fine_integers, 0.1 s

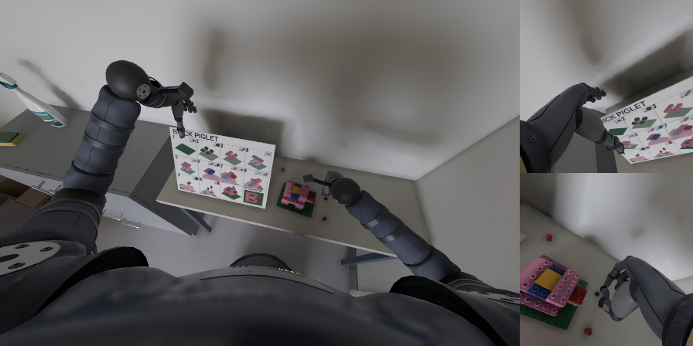R 445 -223 883, -1 0 -100, 96 -29 -1, 0, tips 18 35 107, 19 54 108, 7 44 63, -10 43 56, -22 42 51. L 536 282 1111, 0 0 -100, -100 0 0, 96, tips 15 12 123, 21 -106 124, 4 -106 125, -13 -107 122, -28 -104 102. Base. Camera 118 6 1507, 52 5 -85, 9 -100 0
44518,-22259,88293,-25172,-18736,72,0,1791,3483,10683,1870,5436,10839,656,4447,6306,-1019,4258,5590,-2219,4209,5090,53562,28198,111056,-22215,22212,10,9600,1510,1202,12308,2107,-10567,12423,401,-10620,12530,-1251,-10690,12154,-2811,-10438,10221,0,0,0

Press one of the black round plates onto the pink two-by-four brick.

44699,-18102,87895,-25000,-19002,99,17,1863,4161,10365,1990,4831,10506,656,4453,6304,-1065,4208,5631,-2151,4132,5077,53536,28204,111037,-22219,22219,-3,9600,1510,1202,12308,2107,-10567,12423,401,-10620,12530,-1251,-10690,12154,-2811,-10438,10221,2,0,-3
